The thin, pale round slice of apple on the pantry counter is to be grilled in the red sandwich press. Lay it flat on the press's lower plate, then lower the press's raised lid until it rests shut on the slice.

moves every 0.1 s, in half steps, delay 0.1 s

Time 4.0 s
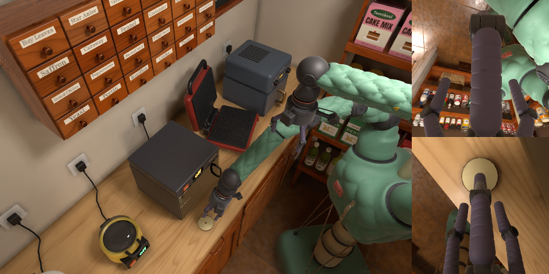C549 R501781385468594488424482562046e587679430 L563668395500600500487500599102e642618356

hold
hold
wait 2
R502494501
R504492501
hold
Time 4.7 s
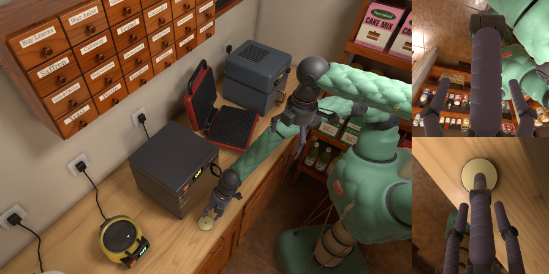C549 R501781385468594488424482562046e587680430 L564668395500600500487500599102e642618356

hold
hold
R485510504
R465524509
R453540511
R451546511
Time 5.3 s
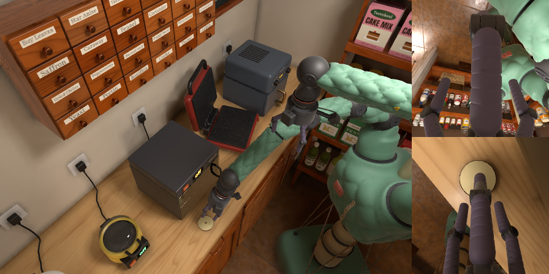C549 R499783386468594488424482562046e586682430 L564668395500600500487500599102e642618356

R461546509
R474542509
R487532506
R494522502
R500512500
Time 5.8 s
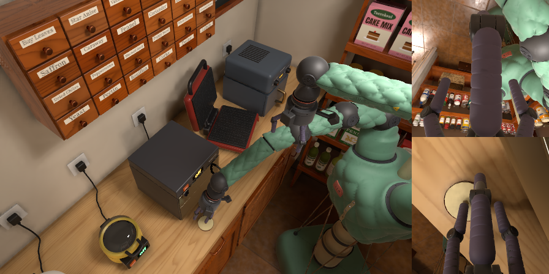C549 R490793388468594488424482562046e583698427 L563668395500600500487500599102e642618356

R503504503
R514502513
R528500526
R544500538
R552500548
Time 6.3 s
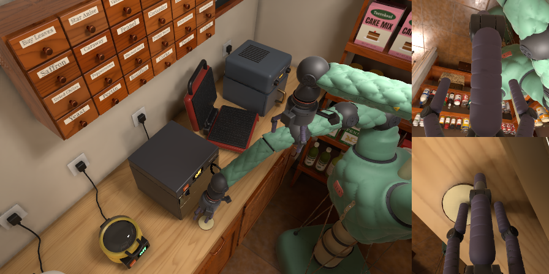C549 R491794389468594488424482562046e583698429 L564668394500600500487500599102e642618356

R555500551e502442545
R555500551
R549500545
R541500536
R527498522
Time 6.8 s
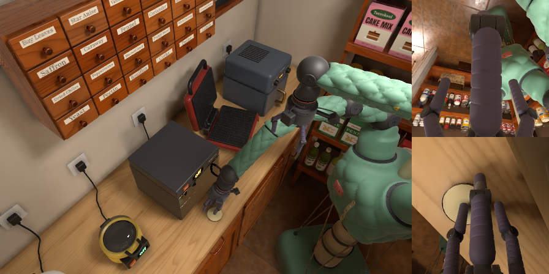C549 R501794399467594488424482562046e584684438 L564668395500600500487500599102e642618356

R515492510
R507476502
R502460499501500498540
R503456497504500493540
R509464494506500484540
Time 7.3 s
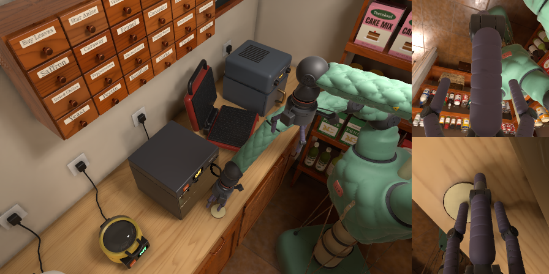C549 R505792402468594488424482562046e586680441 L563668395500600500487500599102e642618356

R515472488510500475540
R519474485511500470540
R520476482512500468527
R521480480512500468500
R520488482511500472500
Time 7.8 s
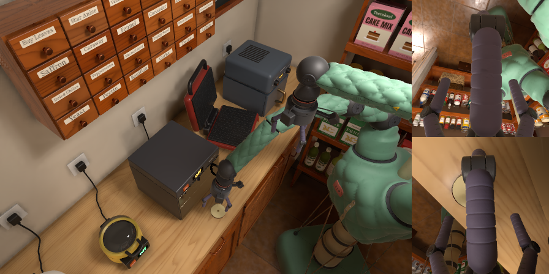C549 R507786400484599494422491561102e585680436 L563668395500600500487500599102e642618356

R519496485508500477500
R514500490506500486500
hold
R504496499501500498500
hold
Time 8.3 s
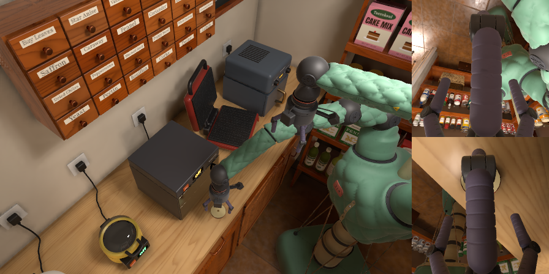C549 R510785397500600500421500561102e583688430 L563668395500600500487500599102e642618356

hold
hold
R503524503498500501488
R503550503
R505564503
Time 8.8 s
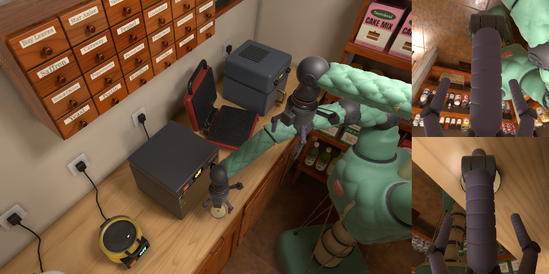C549 R510787397500600500421500561102e583689430 L564668395500600500487500599102e642618356

R502556501
R502538501
R502524501
hold
R502504501
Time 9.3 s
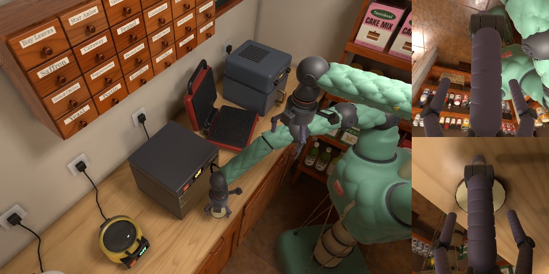C549 R510797397500600500421501561090e582698429 L564668395500600500487500599102e642618356

R502498501
hold
R504496501500500500477
hold
hold
hold
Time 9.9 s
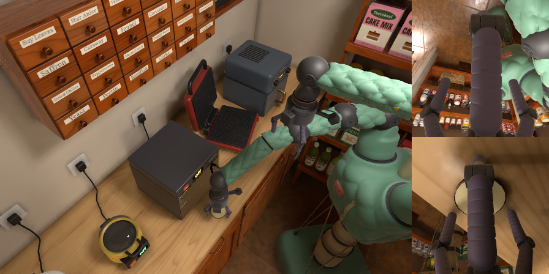C549 R510798397500600500421500561090e582698429 L564668395500600500487500599102e642618356

hold
hold
R504492499500500500497
R504470501
R507444504
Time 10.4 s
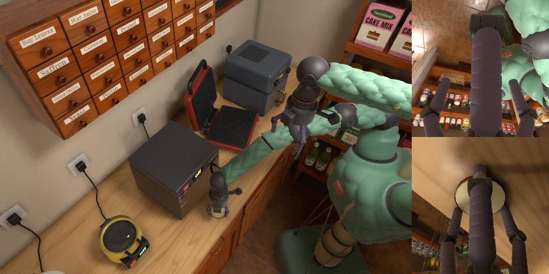C549 R510798397500600500421501561068e582698429 L564668395500600500487500599102e642618356

R518412514
R532398526
R546400539
R556420547
R547450537
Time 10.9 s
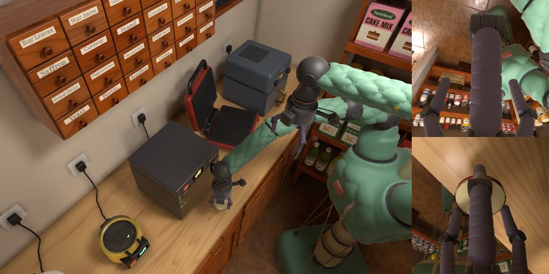C549 R513782401500600499421500561068e585680435 L564668395500600500487500599102e642618356

hold
hold
L501498498
hold
hold
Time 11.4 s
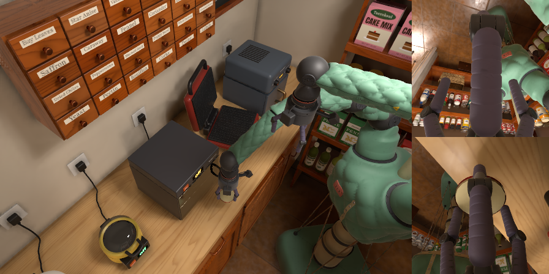C549 R519776405500600499421500561068e587670439 L563668395500600500487500599102e642618356

R528492528
R553490556
R577488585
R589488598
R593490605
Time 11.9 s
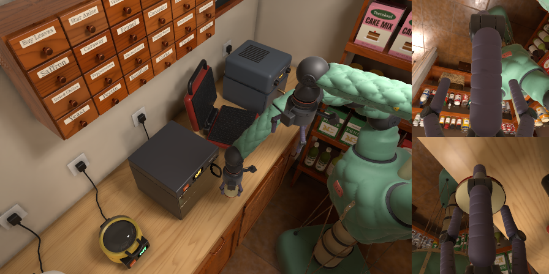C549 R525775413500600500421500561068e590664446 L563668394500600500487500599102e642618356

R590492608
R579494615
R567496623502502499500
R546496631502506499500
R527496636502512499500
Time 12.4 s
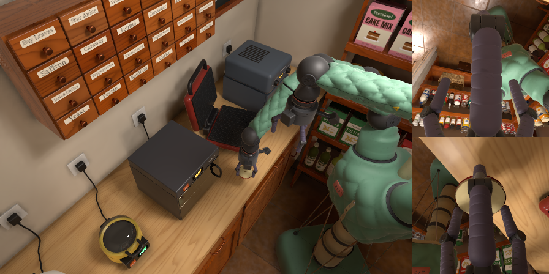C549 R543774437500600499421500561068e600651463 L564668395500600500487500599102e642618356

R506496637502516499500
R492496639502516499500
R484496637502518499500
R477496637500518500500
R475496637500518500500
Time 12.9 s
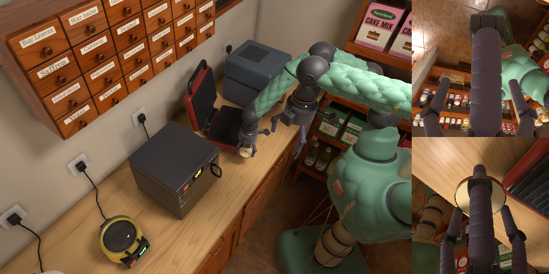C549 R544774466500600500428500569068e605651479 L563668395500600500487500599102e642618356

R473496638502516499500
R473496636502516499500
R473496636502516499500
R474500632502516499500
R475506627502512501500
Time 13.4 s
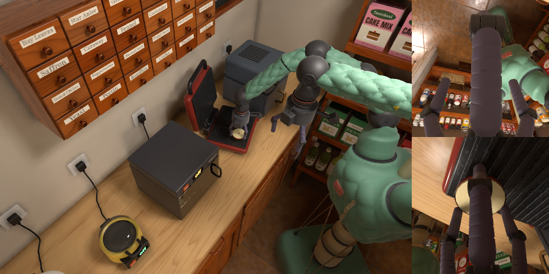C549 R538774496500600499437501577068e605657491 L564668395500600500487500599102e642618356

R479520605
R485534581
R492538548
R499534525
R500520508
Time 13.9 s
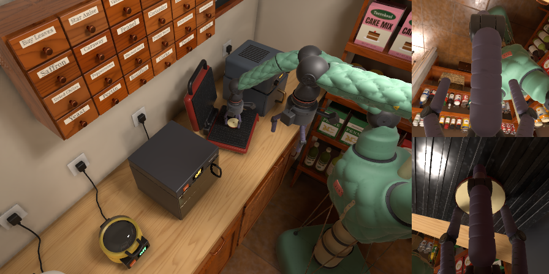C549 R533780517501600500441501581068e603668498 L564668395500600500487500599102e642618356

R502508501
hold
hold
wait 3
R503494495
hold
